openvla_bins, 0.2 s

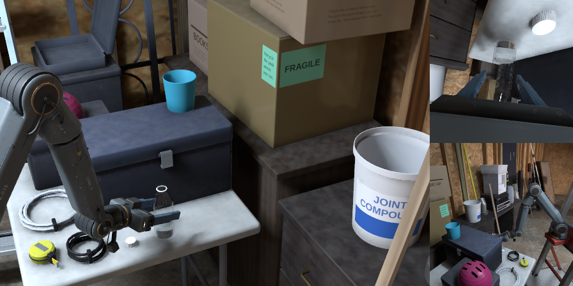R -151 196 1653, 58 -2 81, -77 -32 55, 86. Camera 1854, -1 -86 -51

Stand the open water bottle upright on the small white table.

118 123 110 114 122 139 178
